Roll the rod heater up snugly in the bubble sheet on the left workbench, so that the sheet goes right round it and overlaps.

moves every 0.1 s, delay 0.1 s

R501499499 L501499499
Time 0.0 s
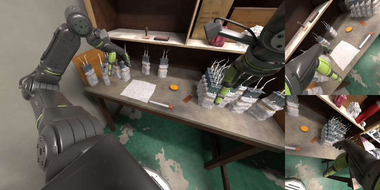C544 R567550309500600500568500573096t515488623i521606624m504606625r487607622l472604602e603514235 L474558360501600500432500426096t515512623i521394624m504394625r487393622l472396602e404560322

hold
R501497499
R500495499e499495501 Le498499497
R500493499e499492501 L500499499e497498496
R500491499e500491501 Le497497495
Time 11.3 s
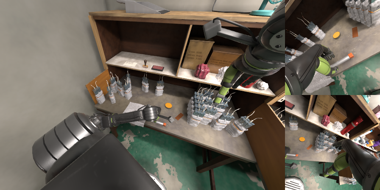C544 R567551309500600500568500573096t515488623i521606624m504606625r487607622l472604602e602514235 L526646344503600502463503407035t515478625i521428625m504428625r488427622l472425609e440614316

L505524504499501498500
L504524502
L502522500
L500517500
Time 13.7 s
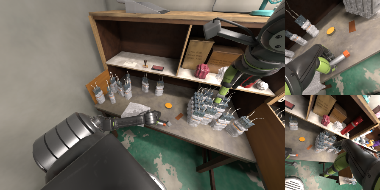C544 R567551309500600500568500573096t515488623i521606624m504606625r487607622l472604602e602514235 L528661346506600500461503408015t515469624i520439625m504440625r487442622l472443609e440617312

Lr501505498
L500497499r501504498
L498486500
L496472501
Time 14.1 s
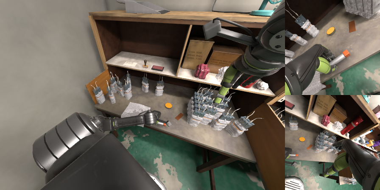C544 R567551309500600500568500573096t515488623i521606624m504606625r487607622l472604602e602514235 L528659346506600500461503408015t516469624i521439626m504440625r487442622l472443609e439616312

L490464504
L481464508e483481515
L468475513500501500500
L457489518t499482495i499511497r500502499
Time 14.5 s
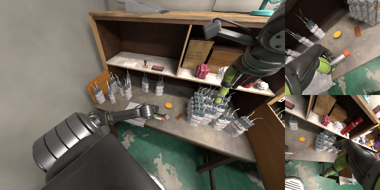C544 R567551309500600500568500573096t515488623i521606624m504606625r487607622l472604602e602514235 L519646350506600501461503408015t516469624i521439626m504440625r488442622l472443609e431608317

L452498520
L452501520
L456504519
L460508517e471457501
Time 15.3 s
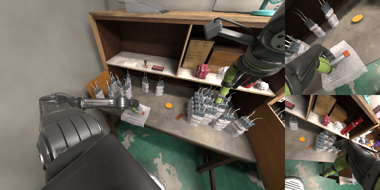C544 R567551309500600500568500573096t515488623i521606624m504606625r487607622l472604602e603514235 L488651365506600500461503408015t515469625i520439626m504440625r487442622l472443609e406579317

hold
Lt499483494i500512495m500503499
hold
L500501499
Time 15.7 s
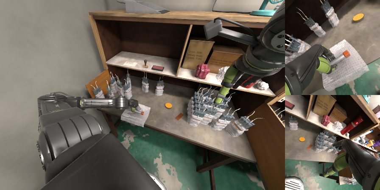C544 R567551309500600500568500573096t515488623i521606624m504606625r487607622l472604602e603514235 L488650365506600500461503408015t515470625i521440625m504440625r487441622l472443609e406579317

L499504499500501501500
L499507499
L499509499
L499511499
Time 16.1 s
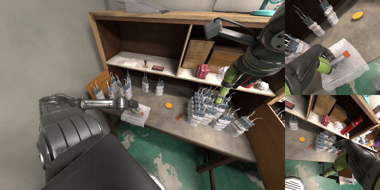C544 R567551309500600500568500573096t515488623i521606624m504606625r487607622l472604602e603514235 L487654365505600500460502408015t515470624i521440625m504440625r487441622l472443609e406582316

L500510500
L500508499
L500505498
L500502499
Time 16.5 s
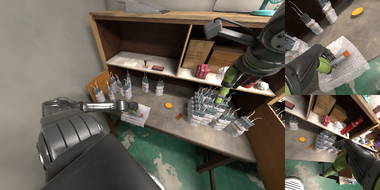C544 R567551309500600500568500573096t515488623i521606624m504606625r487607622l472604602e603514235 L487658365505600500460502408015t515470624i521440625m504440625r487441622l472443609e407585315

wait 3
Lt499491498i500505499m500501500r500502499
L500497499t501500500i500501500m500501500r500501500
Lt500502500i500498500m500498500r500498500l500498500
L500495498t500504500i500496500m500496500r500496500l500495500
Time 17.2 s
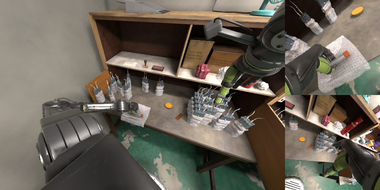C544 R567551309500600500568500573096t515488623i521606624m504606625r487607622l472604602e603514235 L487659365505600500460502408017t515472625i521439626m504440625r487441622l472443609e407586315

L500485498t500509500i500489500m500488500r500487500l500487500
L499474497t500510500i500488500m500488500r501490500l500484500
L495470489503500500500t500506500i500492500r500490500
L490475477505499499500t500501500l501493500
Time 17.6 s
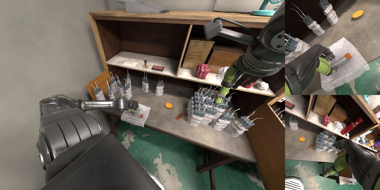C544 R567551309500600500568500573096t515488623i521606624m504606625r487607622l472604602e603514235 L487651364506600501460503408037t515480625i521428626m504428625r487430622l472428609e404577316

L485490462508498498500r500497500
L480503452512497497500e476526438
L478512451514496497500e480534420
L479518453515496497500e490533411
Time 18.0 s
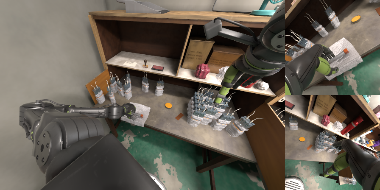C544 R567551309500600500568500573096t515488623i521606624m504606625r487607622l472604602e603514235 L480648348509598516463518409039t515480625i521427626m504426625r487426622l473424609e395584293

L484531462515496496500e503533410
L490542473514498496500e518535415
L496549485511499496500e531538429
L499551494509500496500e541539443
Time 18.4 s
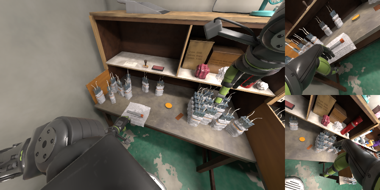C544 R567551309500600500568500573096t515488623i521606624m504606625r487607622l472604602e603514236 L474663335513592536468538413039t515480625i521427626m504426625r487426622l473424609e402599258

L501547498508500497500e543534459
L502542498506500498500e530524485
L502537498506500497500e513516512
L502536500506500497500
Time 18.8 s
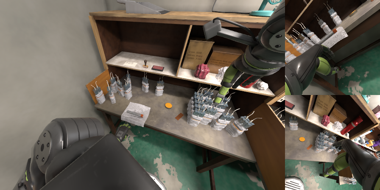C544 R567551309500600500568500573096t515488623i521606624m504606625r487607622l472604602e603514236 L474684335517587546471549418039t515480625i521427626m504426625r487426622l473424609e414611250

L502534501506500497500
L501521500504500498500
L500507499
L500500499
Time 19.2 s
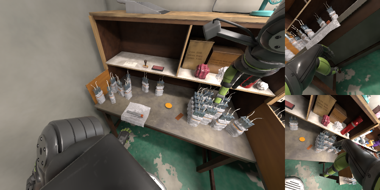C544 R567551309501600500568500573096t515488623i521606624m504606625r487607622l472604602e603514236 L474695335520583552472556422039t515480625i521427626m504426625r487426622l473424609e416615258

hold
hold
hold
hold
L501499500
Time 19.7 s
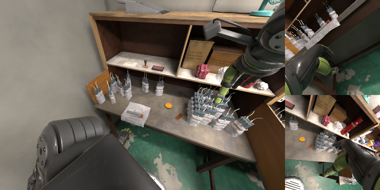C544 R567551309500600500568500573096t515488623i521606624m504606625r487607622l472604602e603514236 L474695335520583552472555421039t515480625i521427626m504426625r487426622l473424609e416615258

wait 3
Lt503499500i500497500
Lt526486498i501481500m500490502r500496500l500499500
Lt547465487i503459493m500468502r499482501l497492499
Lt548446470i505442478m500437489r497452493l493478495
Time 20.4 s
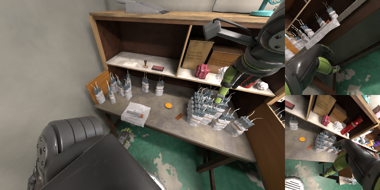C544 R567551309500600500568500573096t515488623i521606624m504606625r487607622l472604602e603514236 L474695335520583552472555421042t542467623i522406625m504413628r487420623l472422609e416615258

Lt523437457i504456478m501437478r496440479l490465485
Lt495447460i502475482m501462481r496453476l491465480
Lt486469476l495480486
Li501494493m500492492r499491492l498492493
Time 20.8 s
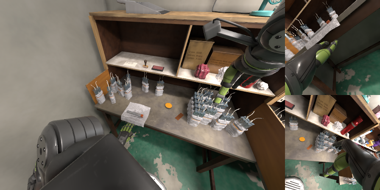C544 R567551309500600500568500573096t515488623i521606624m504606625r487607622l472604602e603514236 L474695335520583552472555421028t562400576i526361602m504353609r483359601l461382591e416615258

Lt494496498i501495495l499495494
L500496499501500500500
L501490497t498499501
L501486495501501499500
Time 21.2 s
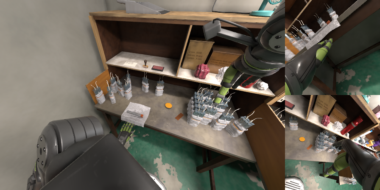C544 R567551309500600500568500573096t515488623i521606624m504606625r487607622l472604602e603514236 L474694335520583552472556422030t556396574i527356597m504347602r482355598l460378585e416614257

L500486493
L498485494500501500500t501500500
L496484496500503500500t500500499
L495482499500505500500t501500500
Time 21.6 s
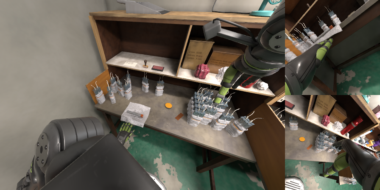C544 R567551309500600500568500573096t515488623i521606624m504606625r487607622l472604602e603514236 L474687333522583552471556423030t557397574i527356597m504347602r482355598l460377585e411610255

L495481501500507500500t497499500e482484506
L496482503500508500500t494498500e483484510
L498483506500506500500t496499500e486487510
L500487507500504500500t500499500e492492507
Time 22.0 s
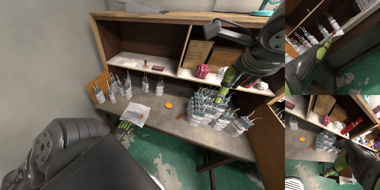C544 R567551309501600500568500573096t515488623i521606624m504606625r487607622l472604602e603514236 L472680334527583549463556426029t553396574i527356597m504347602r482355598l460377585e405604259

L501493503t501500500e497497503
Lt502501500
L501499499
hold
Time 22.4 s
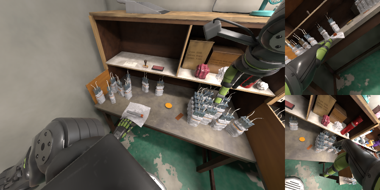C544 R567551309500600500568500573096t515488623i521606624m504606625r487607622l472604602e603514236 L472678335528583549462556427029t555396574i527356597m504347602r482355598l460377585e404603259

Lt501500500
hold
L502497503
L504494511
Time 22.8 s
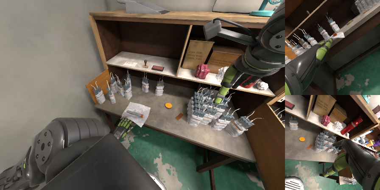C544 R567551309500600500568500573096t515488623i521606624m504606625r487607622l472604602e603514236 L473678336528583549462556426030t556396574i527356597m504347602r482355598l460377585e404603260

L506490516
L506486516499500501500
L505486514497499502500
L505486514496500502500
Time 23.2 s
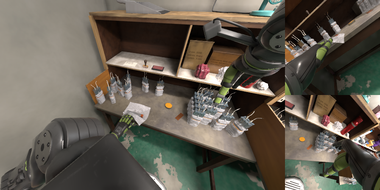C544 R567551309501600500568500573096t515488623i521606624m504606625r487607622l472604602e603514236 L475673342526584547461554425029t556396574i527356597m504347602r482355598l460377585e406605257

L505487514495501502500
L507488516494501503500
L507491519492500505500
L507494519491500505500
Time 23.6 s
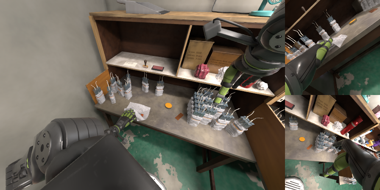C544 R567551309501600500568500573096t515488623i521606624m504606625r487607622l472604602e603514236 L477669350523589539458545421029t556396574i527356597m504347602r482355598l460377585e401601273

L507494518491500505500
L507491518493500504500
L507487517495500503500
L507479516495499503500
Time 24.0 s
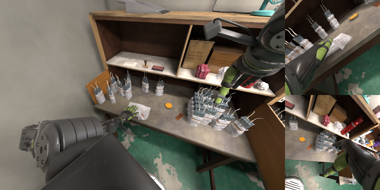C544 R567551309500600500568500573096t515488623i521606624m504606625r487607622l472604602e603514235 L480666358517594529456534417029t556396574i527356597m504347602r482355598l460377585e400592295

L507471518494498503500
L510465522491496504500e509457554
L513463526488493506500
L513464526488492507500
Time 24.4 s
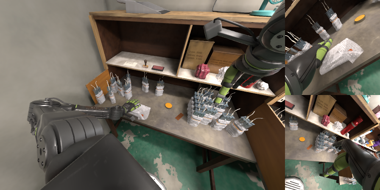C544 R567551309501600500568500573096t515488623i521606624m504606625r487607622l472604602e603514235 L484652368510598517460520410029t556396574i527356597m504347602r482355598l460377585e404575317

L511467523489493507500
L506479512493496504500
L502492502
hold
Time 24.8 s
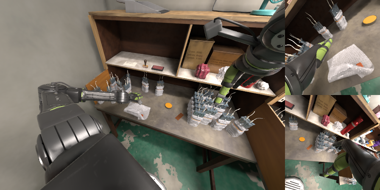C544 R567551309500600500568500573096t515488623i521606624m504606625r487607622l472604602e603514235 L486643374502600507466508406029t556396574i527356597m504347602r482355598l460377585e408570324

hold
hold
hold
L501498499
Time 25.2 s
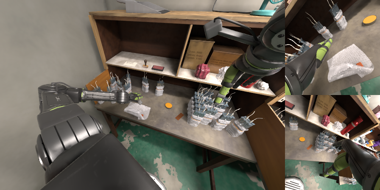C544 R567550309500600500568500573096t515488623i521606624m504606625r487607622l472604602e603514235 L487643374503600507466508406029t556396574i527356597m504347602r482355598l460377585e408570324

L501498498
hold
hold
hold
Lt503502501
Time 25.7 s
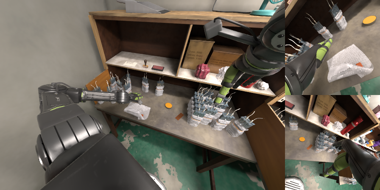C544 R567550309500600500568500573096t515488623i521606624m504606625r487607622l472604602e603514235 L487643374503600507466508406029t556396574i527356597m504347602r482355598l460377585e408570324

Lt517516509i498507508m500505505r500502502
Lt522544528i496517516m500519516r502507507l501502503
Lt503572543i495532524m500530520r503521517l505508509
Lt462589542i496525517m500536516r504526517l509514514
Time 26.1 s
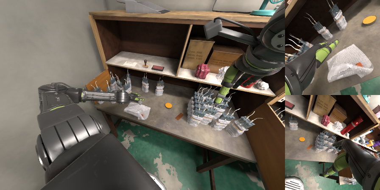C544 R567550309500600500568500573096t515488623i521606624m504606625r487607622l472604602e603514235 L487643374503600507466508406051t577436600i523373613m504365617r484364606l462380589e408570323

Lt443571525i498520511m500528509r503521513l510515513
Lt452543506i499510504m500516503r502517508
Lt476522497r501512504
Lt490510497
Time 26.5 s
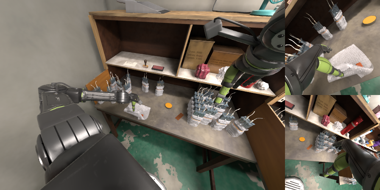C544 R567550309500600500568500573096t515488623i521606624m504606625r487607622l472604602e603514235 L487643374503600507466508406096t519507625i521394624m504393626r487390621l471395602e408570324

Ll501501501
hold
hold
hold
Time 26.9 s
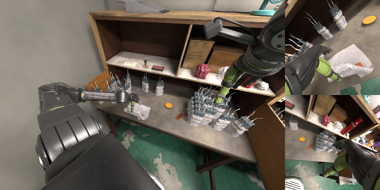C544 R567550309500600500568500573096t515488623i521606624m504606625r487607622l472604602e603514235 L487643374503600507466508406096t515512623i521394624m504393625r487394621l472396602e408570324

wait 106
Lt507507498i500503501m500492498r499492497l498498499
Lt507513495r498492497l496498499
Lt507513495i500503501m500492498r498493497l496498499
Lt508510495i500502501m500492497r498493497l497498499
Lt508507496m500492497r499493497l498498499
